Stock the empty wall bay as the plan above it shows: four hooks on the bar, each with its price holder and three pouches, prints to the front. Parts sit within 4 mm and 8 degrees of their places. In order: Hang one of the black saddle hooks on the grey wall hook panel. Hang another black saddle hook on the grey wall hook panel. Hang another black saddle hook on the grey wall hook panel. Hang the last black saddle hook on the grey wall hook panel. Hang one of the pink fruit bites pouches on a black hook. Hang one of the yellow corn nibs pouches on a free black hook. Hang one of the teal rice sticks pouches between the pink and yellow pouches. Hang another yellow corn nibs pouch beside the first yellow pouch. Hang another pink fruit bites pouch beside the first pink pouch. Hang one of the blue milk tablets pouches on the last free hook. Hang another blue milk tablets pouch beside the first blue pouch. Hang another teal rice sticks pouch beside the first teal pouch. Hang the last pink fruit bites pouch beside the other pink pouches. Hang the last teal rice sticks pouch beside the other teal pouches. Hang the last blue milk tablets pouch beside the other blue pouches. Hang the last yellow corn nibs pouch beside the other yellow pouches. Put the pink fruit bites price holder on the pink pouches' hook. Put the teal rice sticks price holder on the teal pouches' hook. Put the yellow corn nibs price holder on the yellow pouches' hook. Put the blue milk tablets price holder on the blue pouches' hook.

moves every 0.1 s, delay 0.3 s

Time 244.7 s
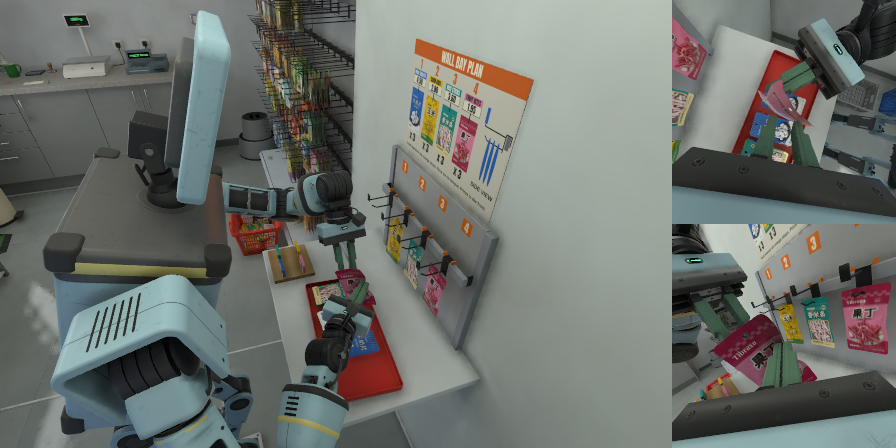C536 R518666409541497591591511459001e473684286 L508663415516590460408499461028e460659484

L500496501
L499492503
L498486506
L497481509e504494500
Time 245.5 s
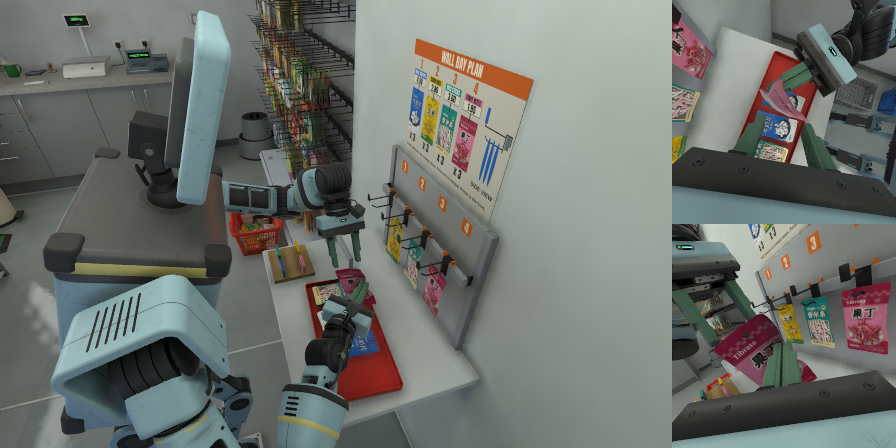C536 R518666409541497591591511459001e473684286 L507658417516590460408499461050e461656485

L505495502510499485500e502487508
L506494502511499484500e502485509
L506494502511499485500e502487506
L505494502510500485500
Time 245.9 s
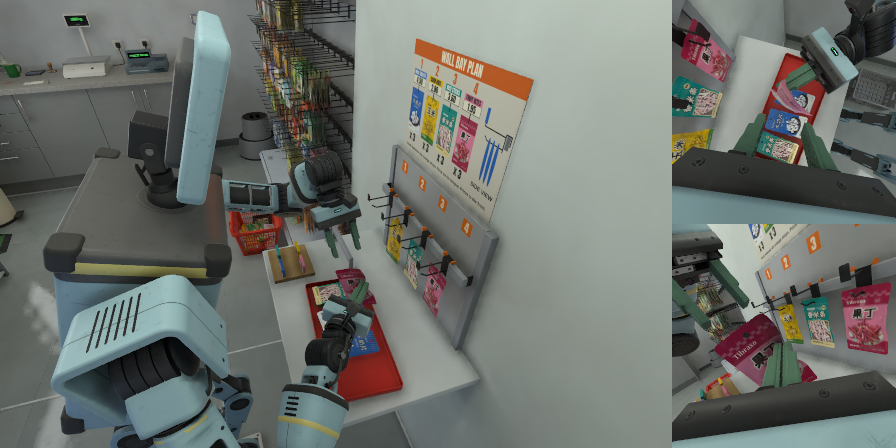C536 R518666409541497591591511459001e473684286 L507651420528591469409515462050e462653485

L504494501508500487500
L503497501506500491500
L502498501503500495500
hold
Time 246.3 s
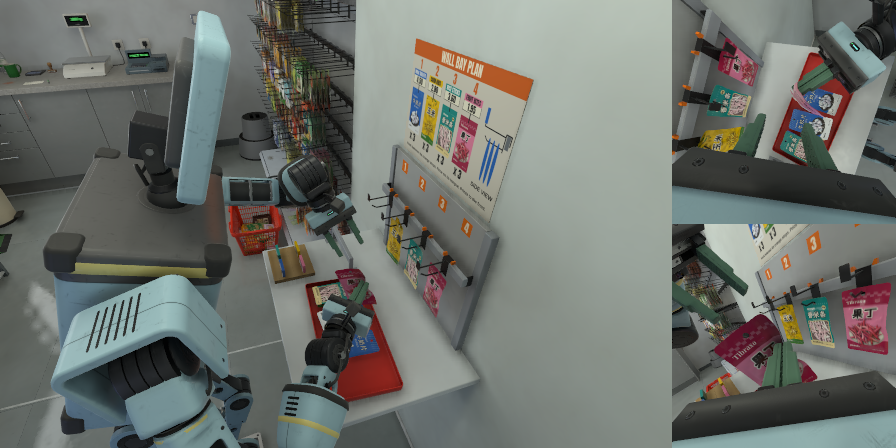C536 R518666409541497591591511459001e473684286 L510649421547587482415538465050e463648488

L500500500
hold
hold
hold
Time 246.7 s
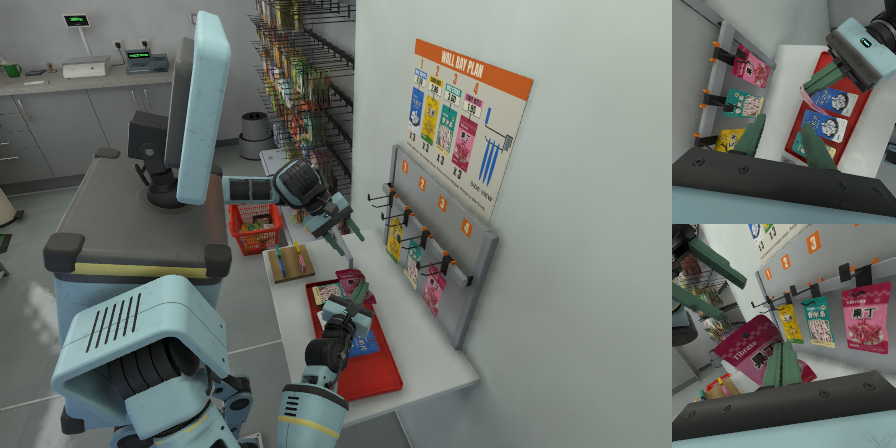C536 R518666409541497591591511459001e473684286 L511648421557582488420551468050e463647488

hold
hold
hold
hold
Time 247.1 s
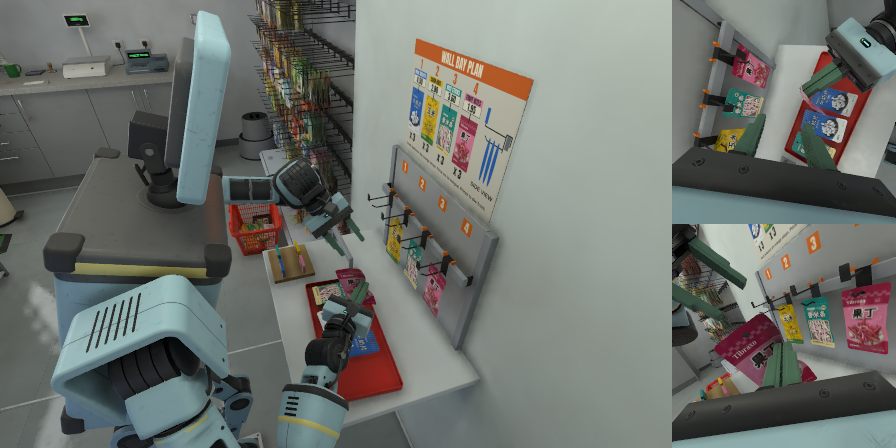C536 R518666409541497591591511459001e473684286 L511648421556582488420551468050e463647488

hold
hold
hold
hold
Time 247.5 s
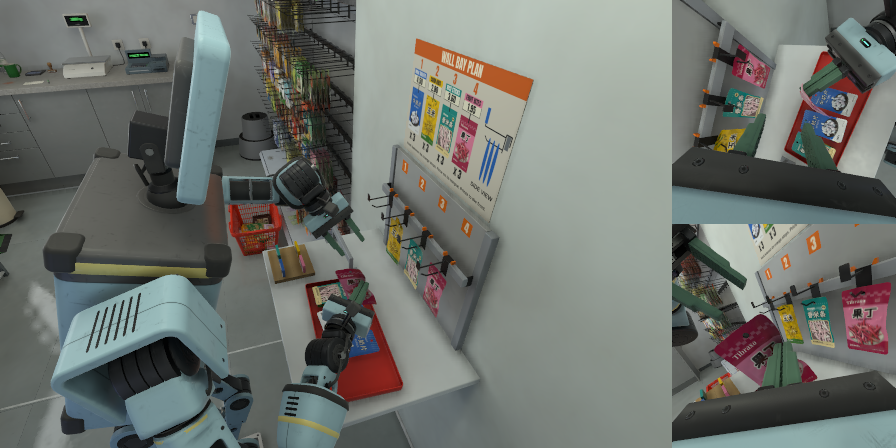C536 R518666409541497591591511460001e473684286 L511648421556582488420551468050e463647488

hold
hold
hold
hold
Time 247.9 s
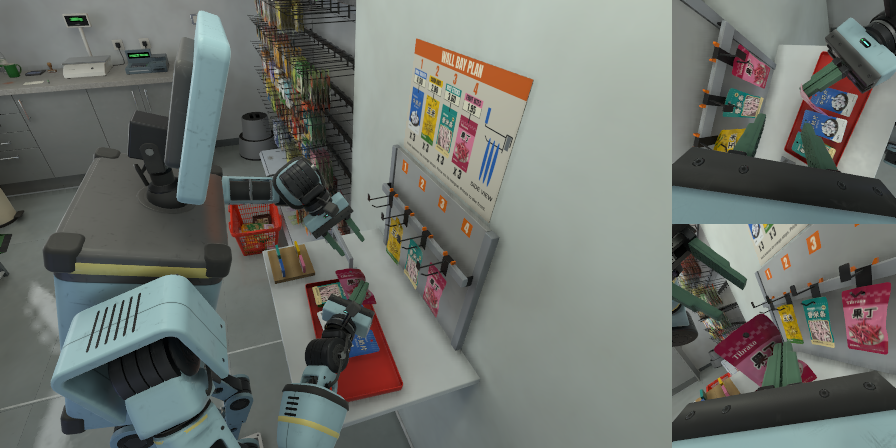C536 R518666409541497591591511459001e473684286 L511648421556582488420551468050e463647488

hold
hold
hold
hold
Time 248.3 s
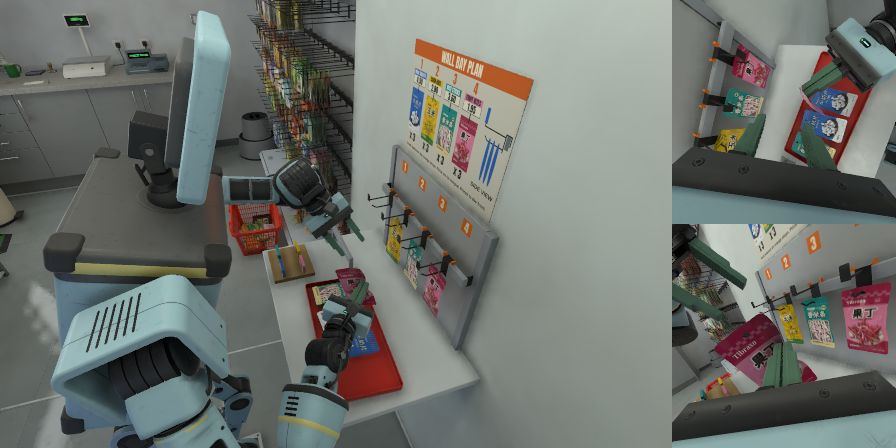C536 R518666409541497591591511459001e473684286 L511648421556582488420551468050e463647488

hold
hold
hold
hold
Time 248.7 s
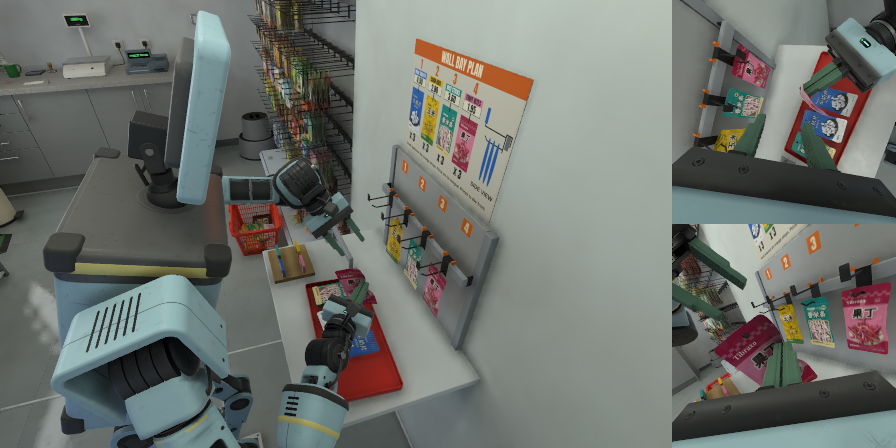C536 R518666409541497591591511459001e473684286 L511648421556582488420551468050e463647488

hold
hold
hold
hold
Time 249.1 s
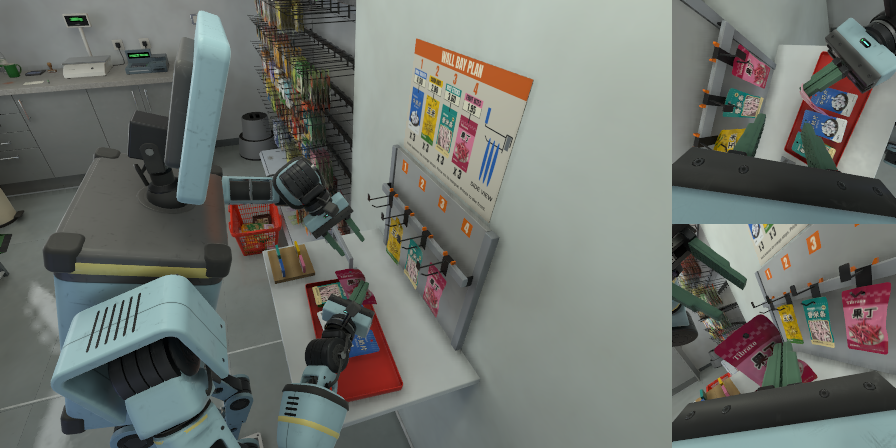C536 R518666409541497591591511459001e473684286 L511648421556582488420551468050e463647488

hold
hold
hold
hold
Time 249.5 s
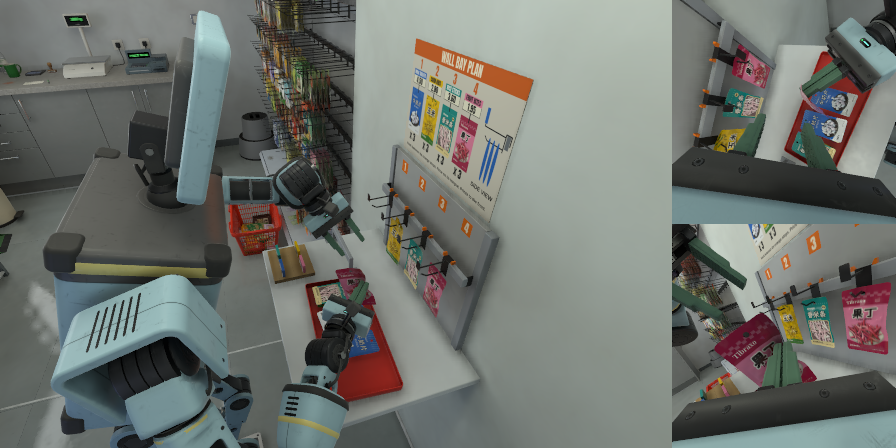C536 R518666409541497591591511459001e473684286 L511648421556582488420551468050e463647488

hold
hold
hold
hold
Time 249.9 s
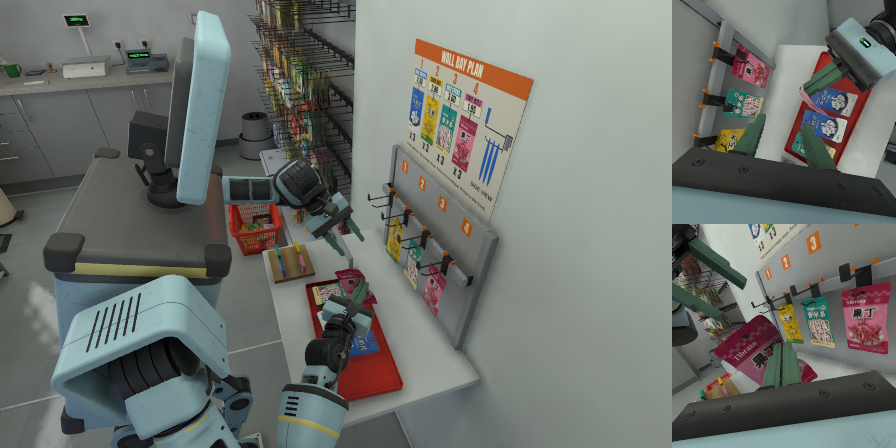C536 R518666409541497591591511459001e473684286 L511648421556582488420551468050e463647488

hold
hold
hold
hold
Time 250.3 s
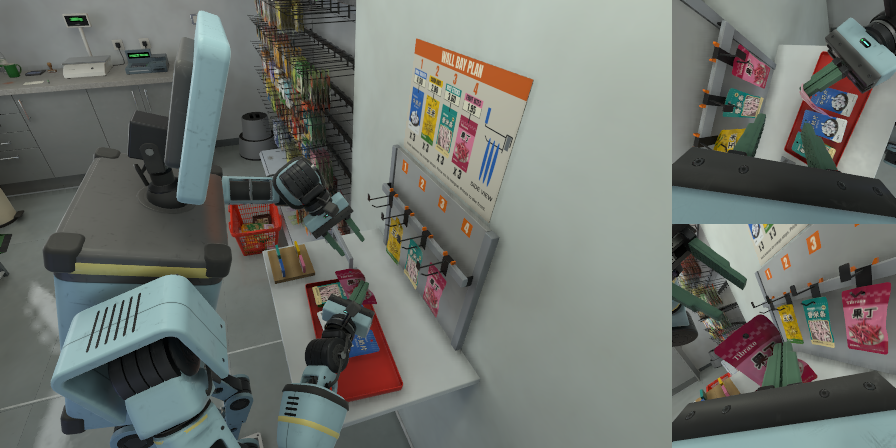C536 R518666409541497591591511459001e473684286 L511648421556582488420551468050e463647488

hold
hold
hold
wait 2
L498502499497500504500
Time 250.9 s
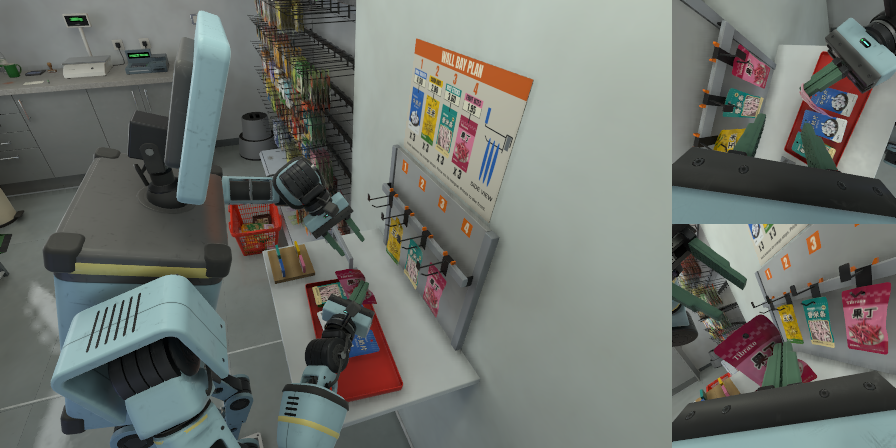C536 R518666409541497591591511459001e473684286 L511648421556582488420551468050e463647488

L495505497493500508500
L492508494487501514500e496518494
L489510492482502519500e494528489
L487511491480502521500e492533483
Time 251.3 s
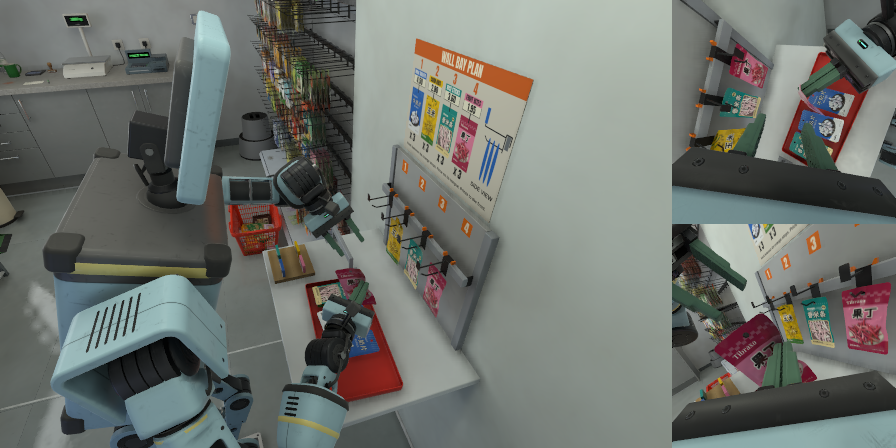C536 R518666409541497591591511459001e473684286 L510648421553583485418546466050e463647488

L488511491481501520500e491534479
L491513490485501516500e492528481
L495517489490501511500
L500519488495500506500e493511498
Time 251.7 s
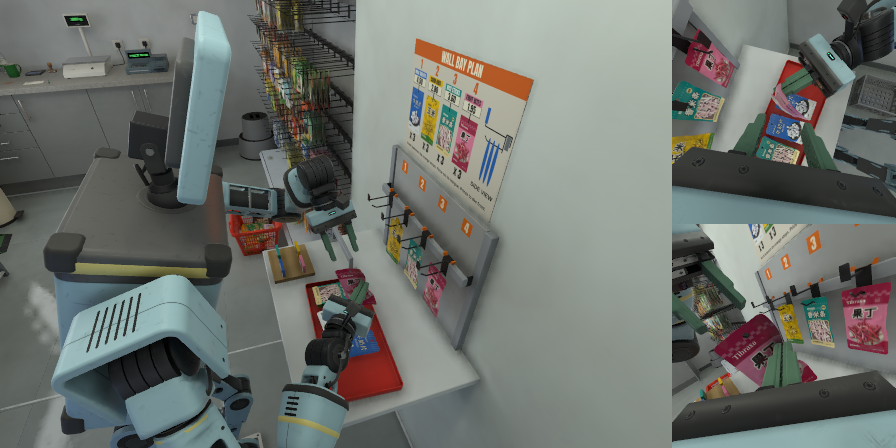C536 R518666409541497591591511459001e473684286 L506652418532588465410518461050e461658484

L503520487498500502500e495504504
L503517490e496503504
L502512493500500500460
L501505497500500500460
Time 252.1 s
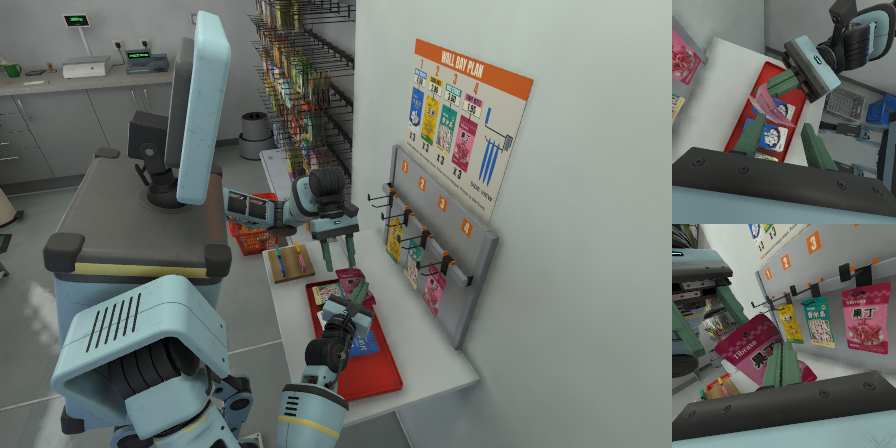C536 R518666409541497591591511460001e473684286 L504660412516585450408494460050e457667478

L500502499500500500460
hold
L500500500
hold
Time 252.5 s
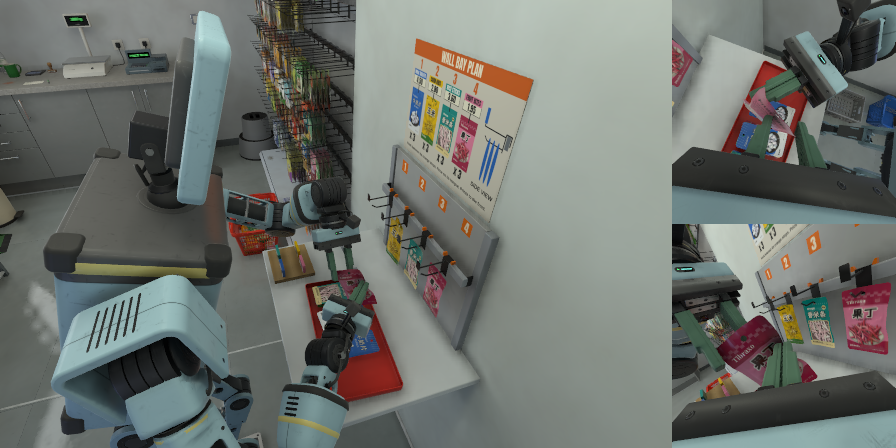C536 R518666409541497591591511460001e473684287 L505664410516585450408494461026e456668479

L500500500500500500495
hold
hold
hold
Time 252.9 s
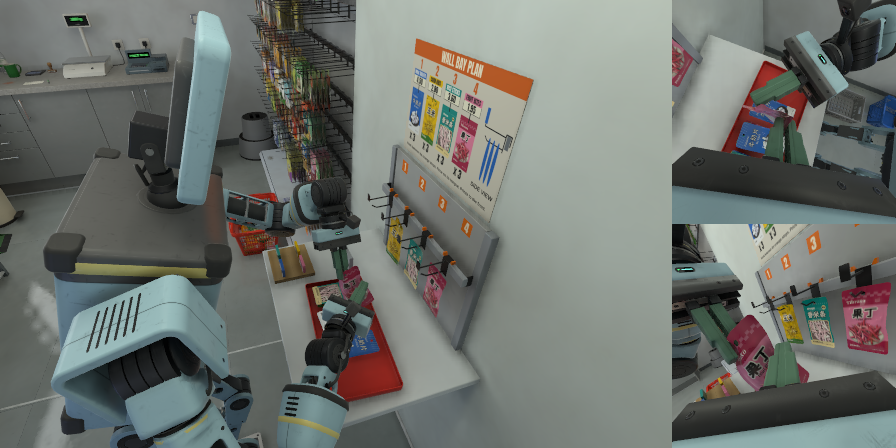C536 R518666409541497591591511460000e473684286 L505664410516585450408494461002e456668479

hold
hold
R500500500500500500530
R500500499 L501499500
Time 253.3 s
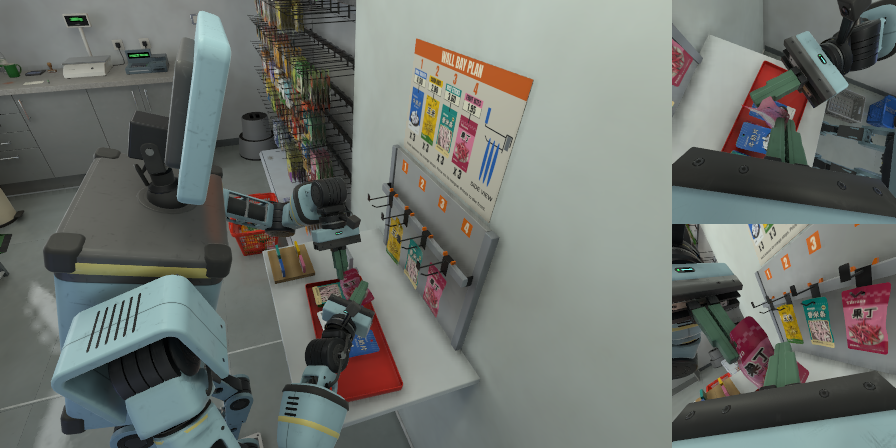C536 R518666409541497591591511459000e473684286 L505664410516585450408494461002e456668479

R498500496 L505499500501499501500e503500495
R496500492 L511500499502497503500e507500487
R493499486500500498500 L519501498504494505500e512499477
R491498482501501497500 L527502498506491507500e517495471
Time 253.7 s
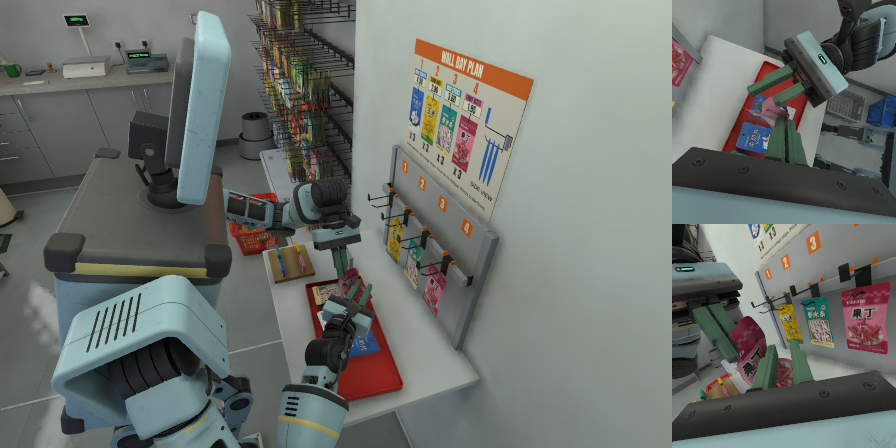C536 R518666409541497591591511459018e473684286 L505664410516585450408494460002e456668479

R494497489502503494500 L535502500507489508500e520488471
R500495500503504491500 L540503501508489508500e521480475
R505494509502503492500 L542502505508488507500
R506496512501502495500 L541503507508488507500
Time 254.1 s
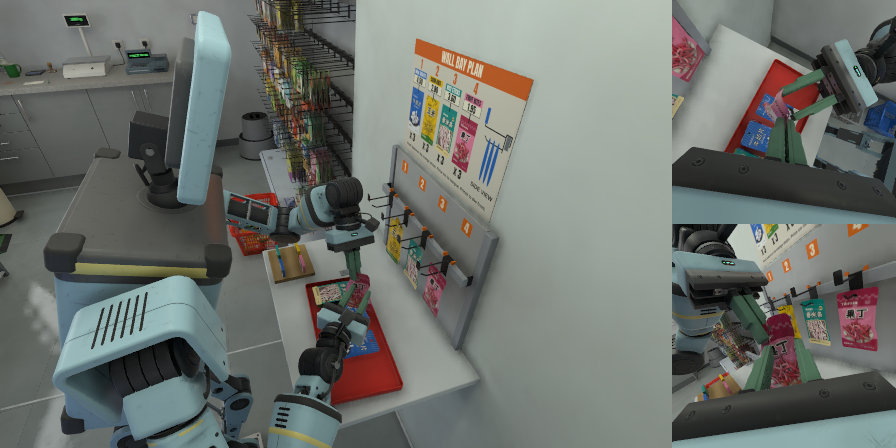C536 R516666403542495591590508458030e469683281 L514665410513589457414489451002e462667470

R504498509501501497500 L537503507508489506500
L532502507507491505500
L523501506505493503500
L515500504503495501500
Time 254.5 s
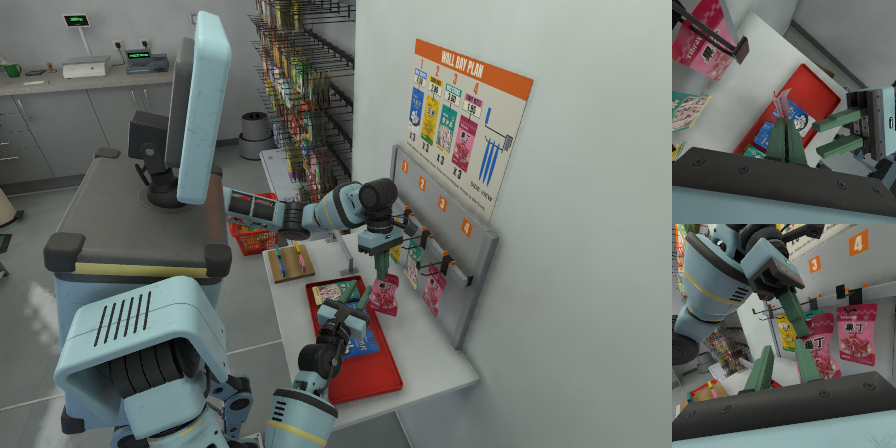C536 R517664406545488588589500455030e465688286 L532666412507595469425485436002e471657461

L508500503
hold
L500500500500500500500
hold
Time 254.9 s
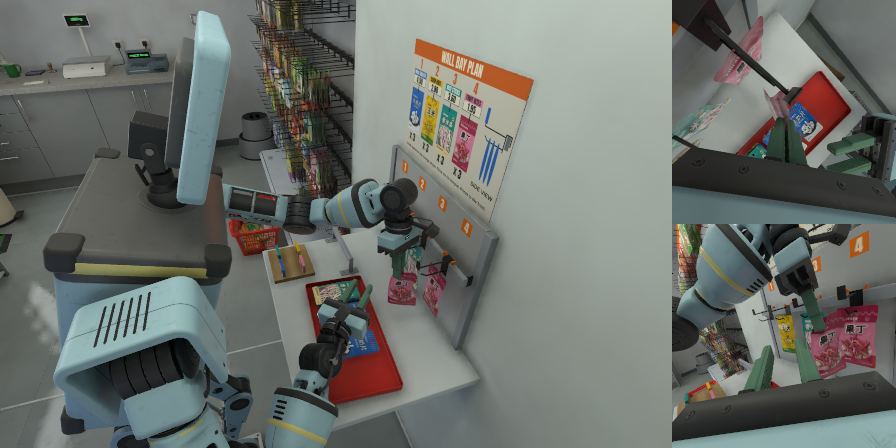C536 R517664406545487588589500454030e465689288 L541666414506597476432486428002e475647456

hold
hold
hold
hold
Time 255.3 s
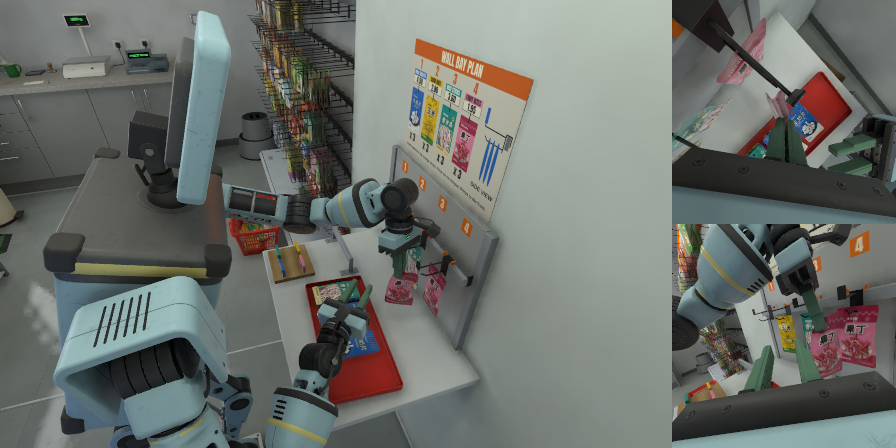C536 R517664406545487588589500455030e465689288 L541667414506597476432486428002e475647456

hold
hold
hold
hold
